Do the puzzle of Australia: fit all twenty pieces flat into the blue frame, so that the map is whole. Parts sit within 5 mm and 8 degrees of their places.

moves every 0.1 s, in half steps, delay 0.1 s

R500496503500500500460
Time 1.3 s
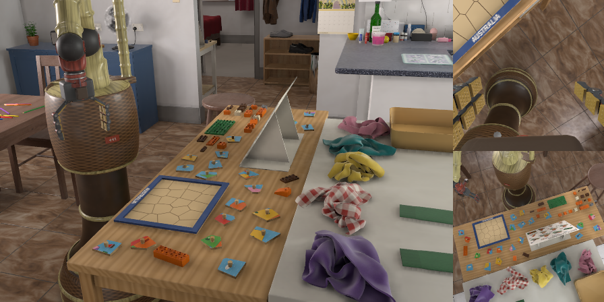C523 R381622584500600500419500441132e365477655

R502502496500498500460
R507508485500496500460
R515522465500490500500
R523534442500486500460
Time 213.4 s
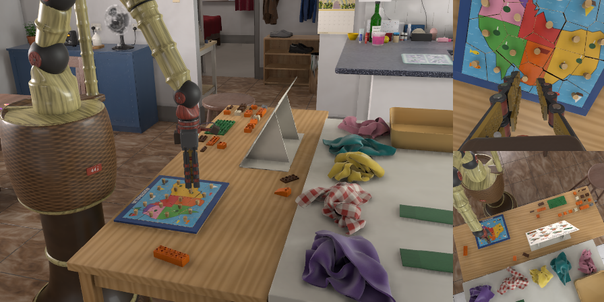C523 R467654567501600500495500600025e415500593

R452414522
R455428522
R464448518
R475466513
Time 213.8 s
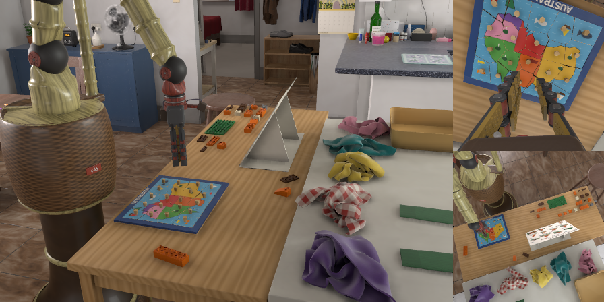C523 R458637571501600499495501600025e402486599

R485484506
hold
hold
hold
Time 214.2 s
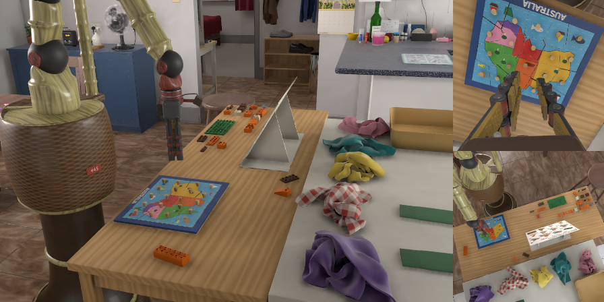C523 R455635572500600500495500600025e398483601

hold
R496496501
hold
hold
hold
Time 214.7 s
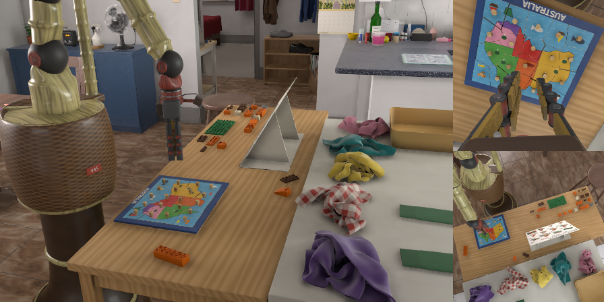C523 R455635572500600500495500600025e398483601

hold
hold
hold
hold
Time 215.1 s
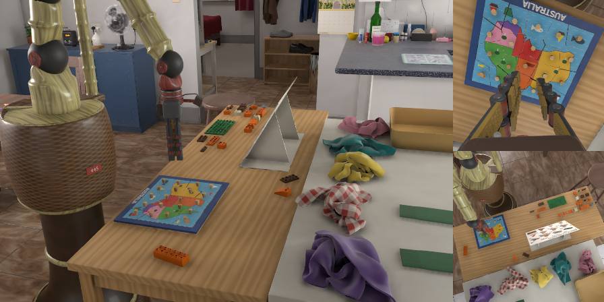C523 R455635572500600500495500600025e398483601

hold
hold
hold
hold
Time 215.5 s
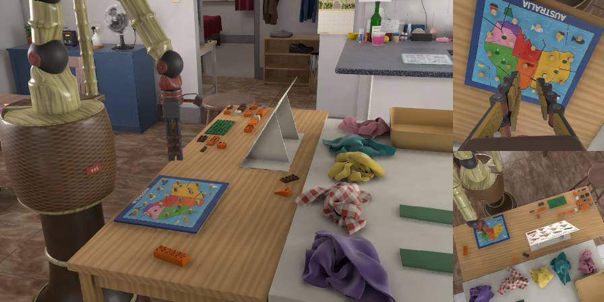C523 R455635572500600500495500600025e398483601

done
